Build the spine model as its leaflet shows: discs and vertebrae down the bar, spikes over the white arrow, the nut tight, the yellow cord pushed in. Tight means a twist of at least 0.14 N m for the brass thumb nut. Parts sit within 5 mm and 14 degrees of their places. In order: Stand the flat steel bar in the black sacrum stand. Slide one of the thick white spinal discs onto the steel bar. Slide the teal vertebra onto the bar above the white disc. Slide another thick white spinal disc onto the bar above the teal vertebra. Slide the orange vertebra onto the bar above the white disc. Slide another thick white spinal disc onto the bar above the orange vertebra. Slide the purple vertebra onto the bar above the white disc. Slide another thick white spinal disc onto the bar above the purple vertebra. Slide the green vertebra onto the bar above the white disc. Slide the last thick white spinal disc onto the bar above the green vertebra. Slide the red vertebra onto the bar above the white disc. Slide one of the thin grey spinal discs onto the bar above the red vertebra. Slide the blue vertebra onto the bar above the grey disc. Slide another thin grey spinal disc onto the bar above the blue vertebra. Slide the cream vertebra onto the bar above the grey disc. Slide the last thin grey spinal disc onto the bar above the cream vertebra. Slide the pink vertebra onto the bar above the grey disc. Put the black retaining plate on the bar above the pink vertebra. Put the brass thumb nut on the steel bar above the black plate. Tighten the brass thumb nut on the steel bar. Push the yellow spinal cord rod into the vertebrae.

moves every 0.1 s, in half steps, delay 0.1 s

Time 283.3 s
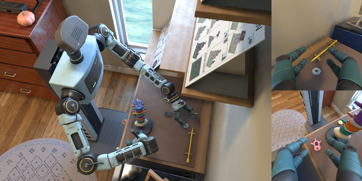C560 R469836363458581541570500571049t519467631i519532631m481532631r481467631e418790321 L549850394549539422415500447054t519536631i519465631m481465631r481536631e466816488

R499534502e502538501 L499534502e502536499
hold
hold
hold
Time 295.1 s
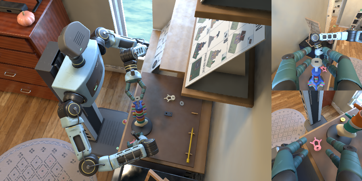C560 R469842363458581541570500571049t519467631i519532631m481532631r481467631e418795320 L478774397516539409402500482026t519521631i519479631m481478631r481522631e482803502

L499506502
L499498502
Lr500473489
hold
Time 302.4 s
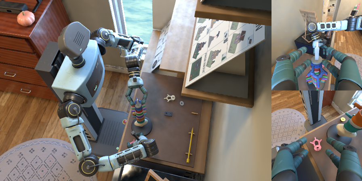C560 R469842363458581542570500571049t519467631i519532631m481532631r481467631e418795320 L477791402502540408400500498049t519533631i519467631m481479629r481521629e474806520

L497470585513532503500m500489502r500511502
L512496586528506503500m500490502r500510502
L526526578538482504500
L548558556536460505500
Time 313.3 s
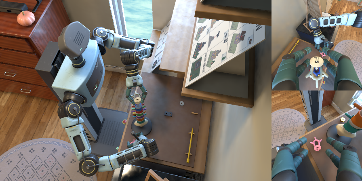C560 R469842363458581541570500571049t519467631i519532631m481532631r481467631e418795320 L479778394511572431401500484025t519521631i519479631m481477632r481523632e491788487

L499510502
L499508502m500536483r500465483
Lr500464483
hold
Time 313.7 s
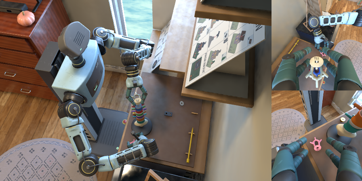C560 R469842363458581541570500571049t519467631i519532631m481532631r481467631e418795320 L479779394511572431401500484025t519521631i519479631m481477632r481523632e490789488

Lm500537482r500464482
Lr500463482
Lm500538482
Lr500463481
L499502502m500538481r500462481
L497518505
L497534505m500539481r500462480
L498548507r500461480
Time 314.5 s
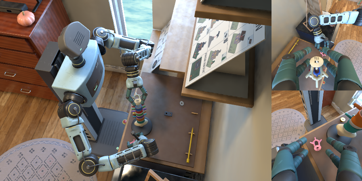C560 R469842363458581541570500571049t519467631i519532631m481532631r481467631e418795320 L479782394511572431401500484025t519521631i519479631m481477632r481523632e490790489

L498552507m500539480
L499540504
L499526504
L499512502
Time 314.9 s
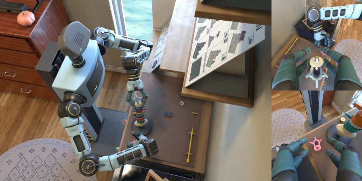C560 R469842363458581541570500571049t519467631i519532631m481532631r481467631e418795320 L479790395511572431401500484025t519521631i519479631m481477632r481523632e488795493

hold
hold
hold
Lt500512500i500488500m500528485r500472485
Lt500514500i500486500m500525487r500475487
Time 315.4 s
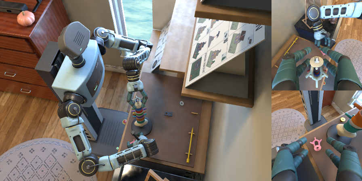C560 R469842363458581541570500571049t519467631i519532631m481532631r481467631e418795320 L479790395511572431401500484028t519523631i519478631m481477632r481523632e488795493

Lm500523488r500477488
Lm500521489r500479489
Lm500520491r500481491
Lm500518492r500482492
Lm500516494r500484494
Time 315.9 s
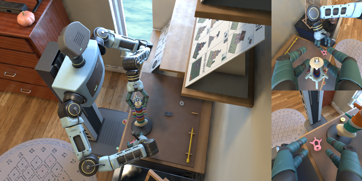C560 R469842363458581541570500572049t519467631i519532631m481532631r481467631e418795320 L479790395511572431401500484052t519534631i519466631m481476629r481524629e488795493

Lm500514495r500486495
Lm500512496r500488496
Lm500511497r500490497
Lm500509498r500491498
Lm500507498r500493498
Lm500505499r500495499
Lm500503500r500497500
Lm500502500r500498500
Lm500500501r500500501
Lm500498501r500502501
Lm500497501r500503501
Lm500496500r500504501
Lm500493501r500507501
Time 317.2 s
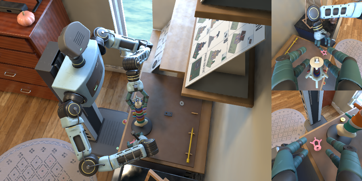C560 R469842363458581541570500572049t519467631i519532631m481532631r481467631e418795320 L479790395511572431401500484052t519534631i519466631m481473631r481527630e488795493

hold
Lm500495500r500505500
L497494513m500497500
L492482533
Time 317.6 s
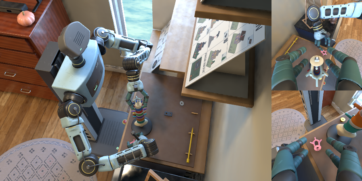C560 R469842363458581541570500571049t519467631i519532631m481532631r481467631e418795320 L479790395511572431401500484052t519534631i519466631m481467631r481533631e488795493

L489470563
L487462594502500501500
L497480616509504502500
L512516625517506502500
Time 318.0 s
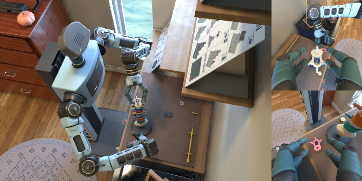C560 R469842363458581542570500571049t519467631i519532631m481532631r481467631e418795320 L477785407511572431401500484052t519534631i519466631m481466631r481534631e487794503

L526550625521510503500
L534568623525510502500
L538578620525512502500
L539586612528512503500
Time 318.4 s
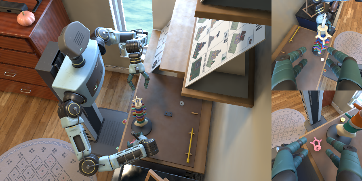C560 R469842363458581541570500571049t519467631i519532631m481532631r481467631e418795320 L482794429507580440401501490052t519534631i519466631m481466631r481534631e478797524

L542600597525506502500
L545612577518494499500
L548624556510480497500
L548632533500470494500
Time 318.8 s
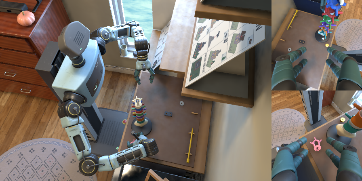C560 R469842363458581541570500571049t519467631i519532631m481532631r481467631e418795320 L490812445505586450400501491052t519534631i519466631m481466631r481534631e465797540

L549636512496462491500
L550636495491460490500
L558630483491456488500
L570622476489454488500
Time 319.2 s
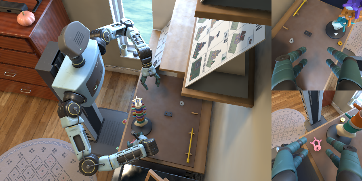C560 R469842363458581541570500571049t519467631i519532631m481532631r481467631e418795320 L500836446519585450405504469053t519535631i519466631m481466631r481534631e457803542

L576602474486448485500
L573576477482444480500
L567550478481442474500
L565530481480442470500
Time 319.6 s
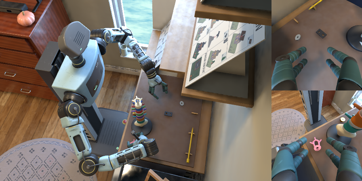C560 R469842363458581541570500572049t519467631i519532631m481532631r481467631e418795320 L514853442542578453420507441053t519535631i519466631m481466631r481534631e451815533

L570518482478440471500e459566428
L574510481478440471500e461564415
L575504480478440471500e464560400
L577496478478440471500e468554384
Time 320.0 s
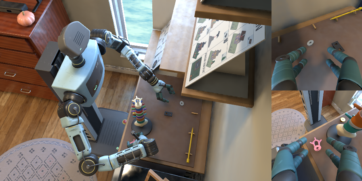C560 R469842363458581541570500572049t519467631i519532631m481532631r481467631e418795320 L528857439568563464447509416053t519535631i519466631m481466631r481534631e445826520

L575494480478440471500e475544378
L571494479480444472500e485530378
L559494481483452475500
L544494485487464481500
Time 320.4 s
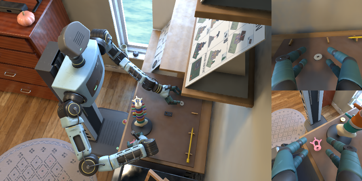C560 R469842363458581541570500572049t519467631i519532631m481532631r481467631e418795320 L542856437587547484480504402053t519535631i519466631m481466631r481534631e442832499

L526494489491478488500
L513494495494488493500
hold
hold
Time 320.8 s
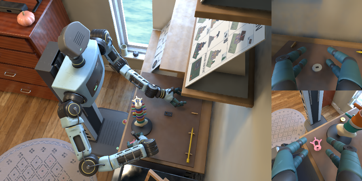C560 R469842363458581541570500572049t519467631i519532631m481532631r481467631e418795320 L547856435591541494493500400053t519535631i519466631m481466631r481534631e442832492

hold
hold
L498520501500492500500t500498500i500503500m500503500r500497500
L498540499500484500500t500495499i500508499m500508499r500492499
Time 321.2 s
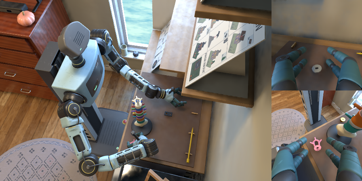C560 R469842363458581541570500571049t519467631i519532631m481532631r481468631e418795320 L547856435591541495495500400052t519534631i519466631m481466631r481534631e442832492

L496552499500484500500t500499500i500502500m500502500r500498500
L496550499t500495500i500507499m500507499r500493499
L496540501t500499501i500499501m500499501r500501501
L497528503m500499500
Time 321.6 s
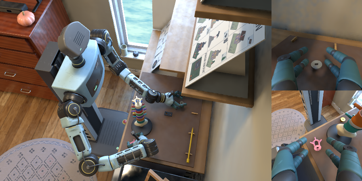C560 R469842363458581541570500572049t519467631i519532631m481532631r481467631e418795320 L547865434592540502502500400042t519530631i519472631m481472631r481528630e442832487

L499516502
Li500499500
Lr500501500
L499502502
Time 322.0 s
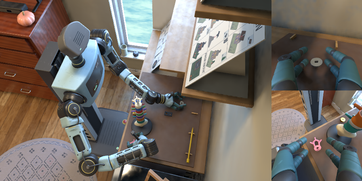C560 R469842363458581541570500571049t519467631i519532631m481532631r481467631e418795320 L546867435592540502502500400045t519530631i519469631m481469631r481530631e442832486

hold
Lr500502500
Lt500495500i500505500m500505500r500495500
hold
Lt500494500i500505500
Lt500494500i500505500m500505500r500495500
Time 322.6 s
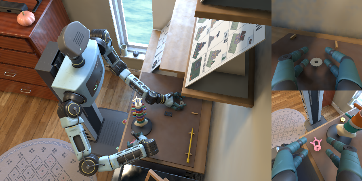C560 R469842363458581541570500571049t519467631i519532631m481532631r481467631e418795320 L546867434592540502502500400037t519527631i519473631m481472631r481529631e442832486

Li500505500m500505500r500494500
hold
Lm500504500r500494499
Lt500498499i500503499
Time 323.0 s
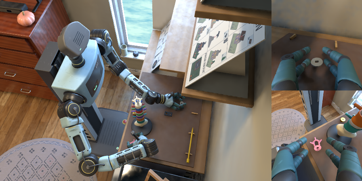C560 R469842363458581541570500571049t519467631i519532631m481532631r481467631e418795320 L546867434592540501502500400027t519521631i519478631m481476631r481528632e442832486

Lt500500499i500501500m500502500r500493499
Lm500502500r500493499
Lt500501500m500502500r500492499
Lm500503500r500491499
hold
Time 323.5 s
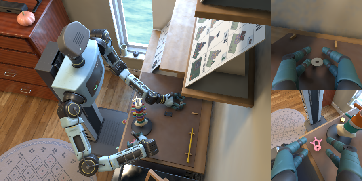C560 R469842363458581541570500571049t519467631i519532631m481532631r481468631e418795320 L546867434591540501502500400026t519521631i519479631m481477631r481525632e442832486

Lr500490498
L499498504m500504500
L499480504r500490497
L499452504m500505499r500490497e503500510
L490416501500504500500e498502517
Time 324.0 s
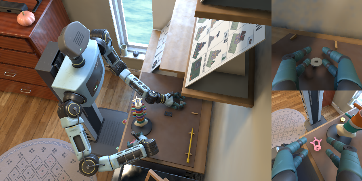C560 R469842363458581541570500572049t519467631i519532631m481532631r481467631e418795320 L546864435591541502502500400026t519521631i519479631m481475632r481522631e442832487

L476394496501510502500m500508498r500491498e492504525
L446390491502528508500e483506546
L419396484504544514500m500509497e481504569
L399402477504556515500m500510497e490498579
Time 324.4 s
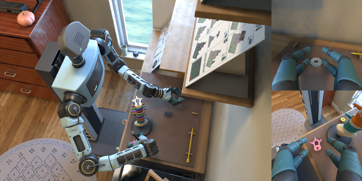C560 R469842363458581542570500571049t519467631i519532631m481532631r481467631e418795320 L538846433589545490488501401026t519521631i519479631m481475632r481522631e439833495

L395402469505562517500m500511497e507490573
L405398459507564519500m500511497e534486551
L420392448507562519500m500511497e560482517
L442386435509556518500m500512496e588478473
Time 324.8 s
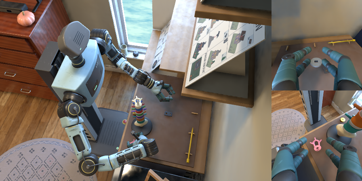C560 R469842363458581541570500571049t519467631i519532631m481532631r481467631e418795320 L521828425574555461453501412026t519521631i519479631m481476632r481522631e443831504

L459382424511548518500m500512496r500490497e606468431
L476378417515544517500m500513496
L480376416514542515500
L469374429509546512500
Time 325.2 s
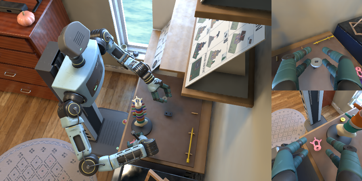C560 R469842363458581541570500572049t519467631i519532631m481532631r481467631e418795320 L516807411555565448431501428026t519521631i519479631m481477631r481523632e462824490

L449378447503550510500m500513496
L429392475490554501500r500488496
L418406494478556495500m500514496
L406418512469558492500
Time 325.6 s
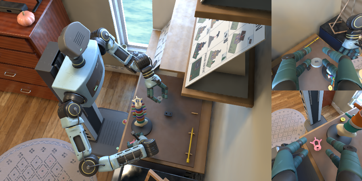C560 R469842363458581541570500572049t519467631i519532631m481532631r481467631e418795320 L505788404535564431412498453026t519521631i519479631m481477631r481523631e469817480

L400424522466558490500m500514496r500487496
L397432527468556490500m500515496e489514521
L402440530471552491500e497508530
L418454527478542493500r500486496e498506525
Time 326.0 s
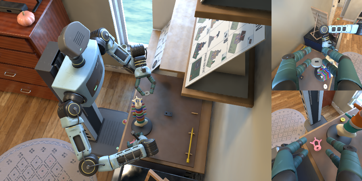C560 R469842363458581541570500571049t519467631i519532631m481532631r481467631e418795320 L486775407512548413401499486026t519521631i519479631m481477631r481523631e468819482

L440466522483532496500m500515496
L466480511489518499500r500485495
Lm500516496
hold
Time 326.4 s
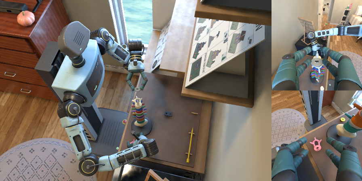C560 R469842363458581541570500571049t519467631i519532631m481532631r481467631e418795320 L479770409500541409400500500026t519521631i519479631m481477631r481523631e467820483

Lr500484495
hold
L498500501m500517495
L497502488500496500500
L497504474500490500500r500483495
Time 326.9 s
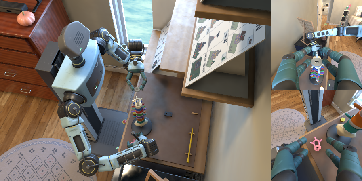C560 R469842363458581541570500572049t519467631i519532631m481532631r481467631e418795320 L479770409500540409400500500026t519521631i519479631m481477632r481523631e467820483

L496506453500482500500m500517494
L495508441498476499500
L494506446498478499500m500518494r500482494
L496504460498482499500
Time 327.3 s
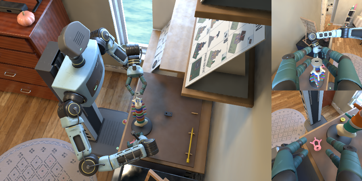C560 R469842363458581541570500572049t519467631i519532631m481532631r481467631e418795320 L478772400510540409401500489026t519521631i519479631m481478632r481523631e466819480

L496502478m500518493
Lr500481494
hold
L499498502500500500500
